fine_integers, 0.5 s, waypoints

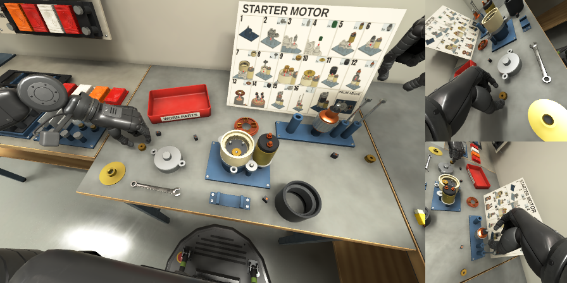R 459 -273 1064, 0 0 -100, 56 83 0, 14, tips 15 26 125, 15 68 126, 7 43 74, -10 40 66, -21 39 60. L 363 286 858, 1 -3 -100, -36 93 -3, 20, tips 15 -23 124, 15 -71 126, 7 -43 75, -10 -40 66, -22 -39 60. Base. Camera 137 14 1268, 53 12 -84, 17 -98 -2
45936,-27282,106358,9215,30005,-43,1413,1477,2619,12451,1541,6759,12565,661,4306,7370,-956,4022,6576,-2102,3902,5975,36305,28607,85791,-5761,30845,-439,1962,1509,-2256,12436,1535,-7093,12553,656,-4344,7461,-991,-4030,6644,-2163,-3915,5971,0,0,0

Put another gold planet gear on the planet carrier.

45941,-27230,106395,9205,30005,-39,1420,1487,2624,12461,1537,6710,12562,655,4319,7305,-958,4026,6502,-2082,3902,5991,36430,28783,83528,-5764,30851,-436,1978,1492,-2256,12440,1527,-7119,12555,654,-4343,7471,-987,-4064,6627,-2103,-3978,5950,0,1,-1
